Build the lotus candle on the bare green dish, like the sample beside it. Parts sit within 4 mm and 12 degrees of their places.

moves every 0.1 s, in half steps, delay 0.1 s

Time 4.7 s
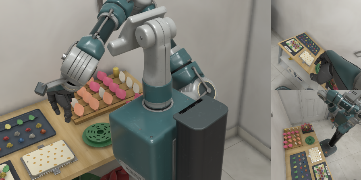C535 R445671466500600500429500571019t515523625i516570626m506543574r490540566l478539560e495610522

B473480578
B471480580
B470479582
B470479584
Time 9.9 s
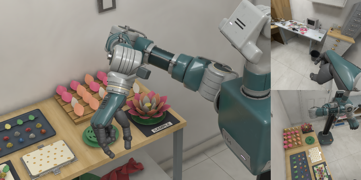C535 R479674439524590463419498442019t515523625i516570626m506543574r490540566l478539560e489661552

R440550596495508515500
R446552603499508517500
R453552606503508519500
R462552610507510518500
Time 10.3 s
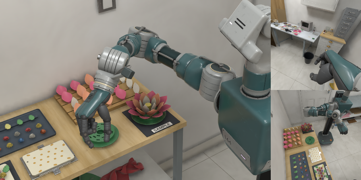C535 R466684458513591460417488446019t515523625i516570626m506543574r490540566l478539560e502668567

R473550611511510520500
R481548612513510521500
R488544613517510521500
R495538609520508520500e605486535
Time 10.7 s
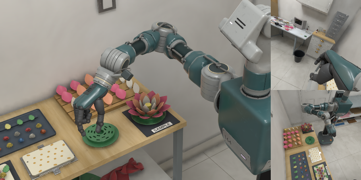C535 R458695483497594466416479450019t515523625i516570626m506543574r490540566l478539560e523671581

R503532606522506519500e602476527
R509528603526506516500e598468521
R516522599526506516500e592464510
R519518591527504514500e587466506
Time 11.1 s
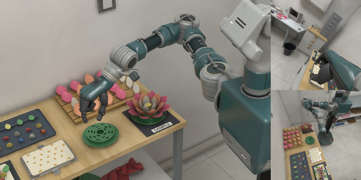C535 R458704511481597485417476451019t515523625i516570626m506543574r490540566l478539560e550665587

R520512583527504514500e579466500
R522506575526504511500e570462494
R522504569525502509500e563460491
R522500560523500508500e556462487
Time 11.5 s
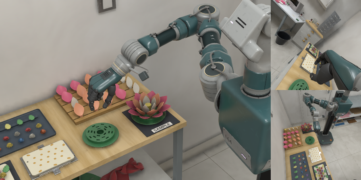C535 R462706530472596505417478448019t515523625i516570626m506543574r490540566l478539560e565657586

R520498553521500507500e548466486
R518498543520500504500e538474488
R517496536518500504500e532474488
R514496528514500504500e525476487
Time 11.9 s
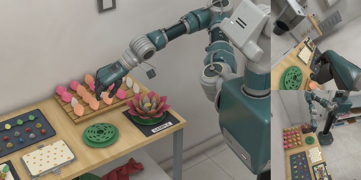C535 R467706542467593519418483445019t515523625i516570626m506543574r490540566l478539560e574650583

R511496520510500502500e519482491
R507498514508500501500e511490494
Re505494498
hold
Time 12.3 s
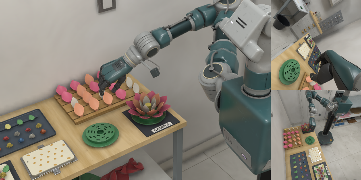C535 R468705546466590526419485443019t515523625i516570626m506543574r490540566l478539560e577648582

hold
R501500498
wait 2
R495498502499502502500
R485498515498504504500
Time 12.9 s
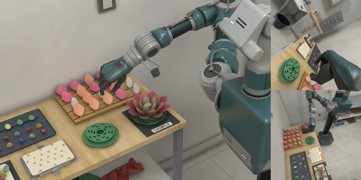C535 R468705547465590526419485444019t515523625i516570626m506543574r490540566l478539560e578648582

R471498531499508508500e490500502
R459498549497512512500e486498502
R450498568495514515500e483500504
R445500585496516518500e481502505
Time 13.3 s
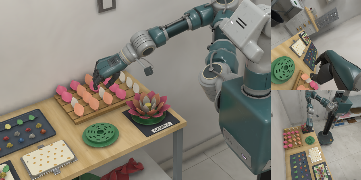C535 R460704558460588526416477451019t515523625i516570626m506543574r490540566l478539560e575648583

R445504600497518521500e476504505
R448510613497516521500e473504506
R458516621500514520500e473504506
R470522629504510517500
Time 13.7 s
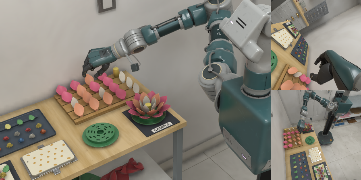C535 R449706579452583529415465461019t515523625i516570626m506543574r490540566l478539560e571648583

R483528628508506512500
R497534626509502508500e468514508
R513540619510498502500e466514507
R530546611510494493500e469514506
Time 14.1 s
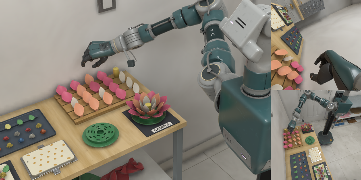C535 R446712607447577535417460461019t515523625i516570626m506543574r490540566l478539560e565649584

R543548602508492486500e467514505
R554550591508492482500e468510503
R563546580506492476500e470512504
R568540569505492474500e472514505
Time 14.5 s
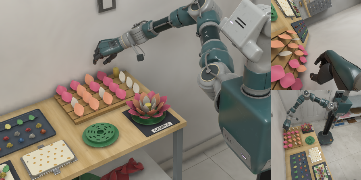C535 R458725631455582536416474453019t515523625i516570626m506543574r490540566l478539560e558651585

R567536560503494473500e472514503
R563528550503496473500e472512503
R555520539502496475500e478512501
R546514529502498481500
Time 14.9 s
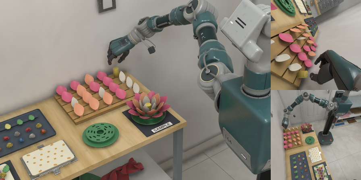C535 R471731642468588536414489450019t515523625i516570626m506543574r490540566l478539560e555652586

R531508518501500487500
R518502508501500492500
hold
hold
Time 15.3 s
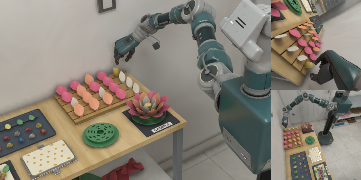C535 R477733646476590536414497449019t515523625i516570626m506543574r490540566l478539560e553652586

hold
hold
hold
R498498495
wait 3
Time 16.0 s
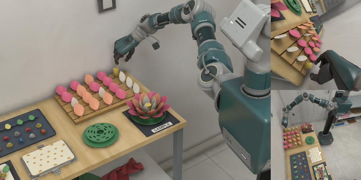C535 R476733646476590536414497449019t515523625i516570626m506543574r490540566l478539560e553652586

R507498499500502500500 B501500502
R520498504 B502499506
R531498509500504500500 B503498509
R528500510500504500500 B503498510
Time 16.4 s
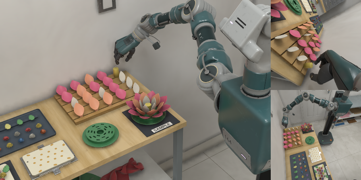C535 R477732646476590536414497449019t515523625i516570626m506543574r490540566l478539560e553652585

R519500506 B503499508
hold
hold
hold
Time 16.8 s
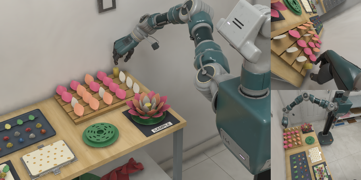C535 R476733646475590536414497449019t515523625i516570626m506543574r490540566l478539560e552652585

hold
hold
hold
hold
R497498497
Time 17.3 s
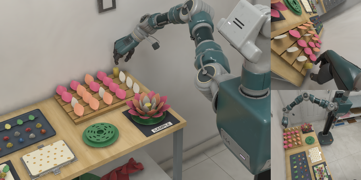C535 R476733646475590536414497449019t515523625i516570626m506543574r490540566l478539560e552652585

R490500498
R478504499501498498500
R469512502503496497500
R467524501
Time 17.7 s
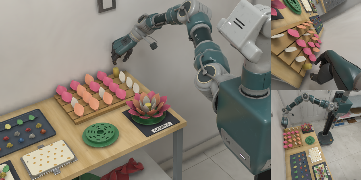C535 R472734646476590537415499448019t515523625i516570626m506543574r490540566l478539560e547654585

R473532501503498499500
R485534500
R495532498
R500522496
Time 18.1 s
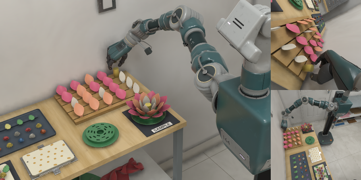C535 R468741647476590537415499447019t515523625i516570626m506543574r490540566l478539560e543659585

R502510496
hold
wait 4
R501498494t500504499i500497499
R501498492t500507499i500494499m500500497r500500497l501500498
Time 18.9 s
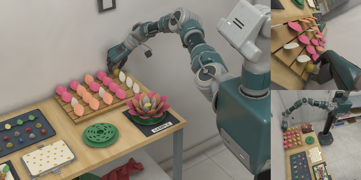C535 R468743647476590537415499447019t515523625i516570626m506543574r490540566l478539560e542661585

R503498493t500505500i500495500m499500500r500500499l501500500
Rt500503500m500500501r500500501
Rt500499500i500501500l500500501
Rt500503499i500497499m500500499r500500499l500500499
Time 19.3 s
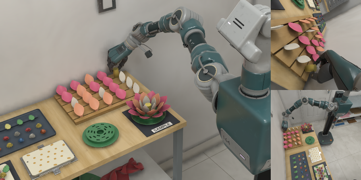C535 R468743647476590537415499447012t515528624i516566626m506543574r490540566l479539559e542661585

Rt500502499m500500497r500500497l500500497
Rt500504499
Rm500500497r500500497l500500498
Rm500500497r500501498l500501498
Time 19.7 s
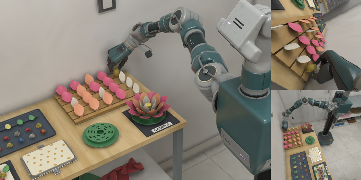C535 R468743647476590537415500447011t515528624i515565625m506543572r490540564l479539557e542661585

Rt500503500r500501498
hold
Rm500500499
hold
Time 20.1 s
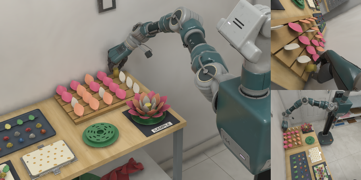C535 R468743647476590537415499447011t515528624i515565625m506543569r490541561l478540555e542661585

R502496496
R502492496
R502486496t500504499i500496499
R502482496
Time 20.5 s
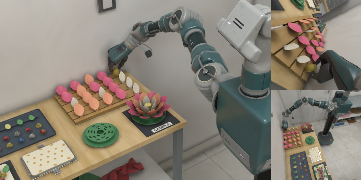C535 R468742647476590537415500447011t515528624i515565625m506544568r490541561l478540555e543660585

R500476496r500501499
R501472498
R501468498m500500499l501500499
R502466496t500504499
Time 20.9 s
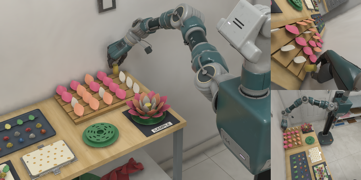C535 R468736647476590537415500447011t515529624i515565625m506544568r490542560l479540555e544657585

R502464496r500500499
R502464496i501495499
R501466494
R499472482t500505499m500501499
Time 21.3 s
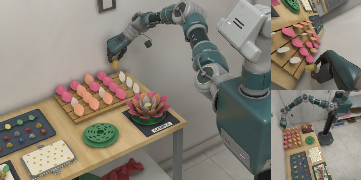C535 R468729646476590537415499447011t515528624i515565625m506543567r490542560l479540554e545652584

R498480464l500501499
R493488436
R491492411r500500499
R487496390m500500499
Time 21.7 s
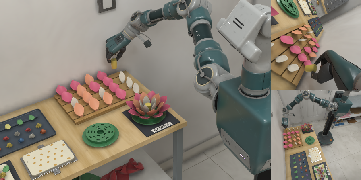C535 R467726634476589538415500447011t515529624i515565625m507544566r490542559l479541553e551643582

R486498378497500501500
R485500371t501506499i501495499
R484500368r499501499
R484500368i500494499l500500499
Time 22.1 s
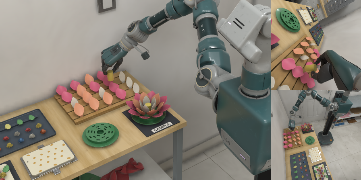C535 R463726607475590537415499447011t515529624i516565625m507544566r490542559l479541553e555633577

R486498369
R486498369t500506498i501493498m500500499r500500499
R485498371
R485500371499500502500
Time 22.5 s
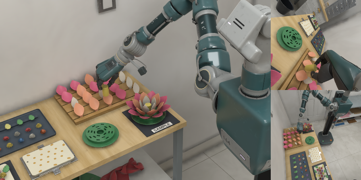C535 R460726579475590537415498447011t515529624i516565625m507544565r490542558l478541552e552626573

R486502374t500507499
R486508382
R488518399e444508497
R491530426e451524507
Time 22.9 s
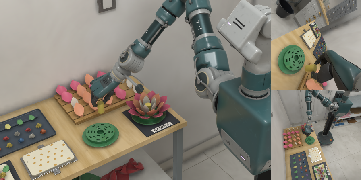C535 R457728554474589537415497447011t515529624i516564625m507544565r490542557l478541552e542625571

R495540452
R500540476
R502536490
R502524496
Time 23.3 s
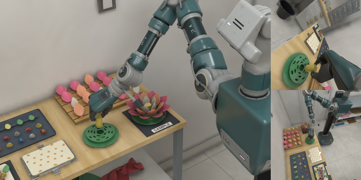C535 R456737547474590536415497447011t515529624i516565625m507544565r490542557l478541552e536633575

R501512498
hold
hold
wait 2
Rt501507498i500494499
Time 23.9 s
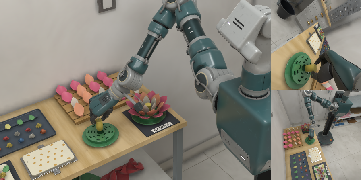C535 R456738547474590536415497447011t515529624i516565625m507544565r490542557l478541552e535635576

hold
hold
hold
hold
